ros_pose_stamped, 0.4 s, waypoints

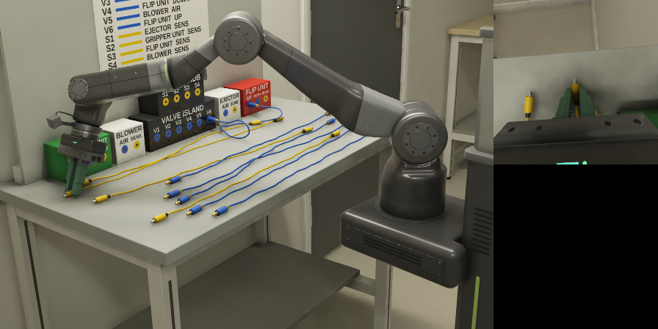R 607 548 15, -7 40 -91, 99 15 0, 13. Base. Camera -733 1213 589, 70 -63 -35, -68 -73 -4
pose: {position: {x: 0.6069, y: 0.5479, z: 0.0152}, orientation: {x: -0.637, y: -0.743, z: -0.134, w: 0.159}}
gripper: {position: 0.0128}
base: {forward: 0.0000, left: 0.0000, turn_left: 0.000}

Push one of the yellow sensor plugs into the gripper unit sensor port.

pose: {position: {x: 0.6024, y: 0.5280, z: 0.0818}, orientation: {x: -0.715, y: -0.667, z: -0.153, w: 0.141}}
gripper: {position: 0.0002}
